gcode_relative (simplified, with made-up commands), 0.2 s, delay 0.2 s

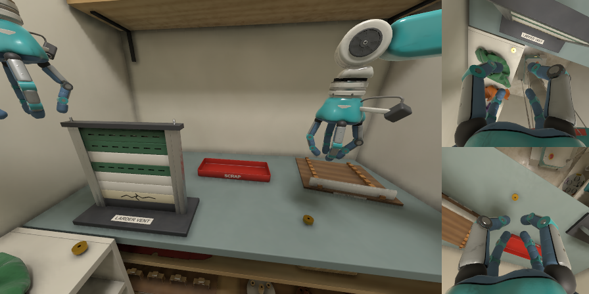R 433 -336 227, 1 0 -100, 60 80 1, 28, tips 0 -21 123, 21 0 123, 0 21 123, -21 0 123. L 499 255 335, 1 0 -100, 70 -71 1, 57, tips 0 35 123, 35 0 123, 0 -35 123, -36 0 123. Base. Head -12 21. Camera 167 -19 366, 91 -19 -36, -20 -98 0

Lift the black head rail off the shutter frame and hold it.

T1 G91 G1 X-0.1 Y0.3 Z28.3 A0.1 B0.0 C-6.1 S28.6
T2 G91 G1 X35.5 Y-19.9 Z-1.1 A-0.3 B0.3 C-6.6 S56.8
